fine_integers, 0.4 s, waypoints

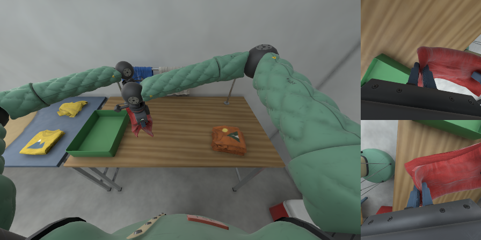R 573 197 250, 11 6 -99, 90 42 12, 8. L 733 273 249, -11 -5 -99, -90 -42 13, 12. Base. Head 0 46. Camera 148 -2 730, 69 0 -73, 0 -100 0
57327,19711,24951,16545,25983,1684,806,73316,27327,24930,25625,-16277,-1072,1213,0,0,0,-5,8026

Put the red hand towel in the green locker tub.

57145,20189,24942,16466,26007,1620,539,73199,27827,24906,25630,-16210,-1021,841,-1456,6008,-12,-1,8021
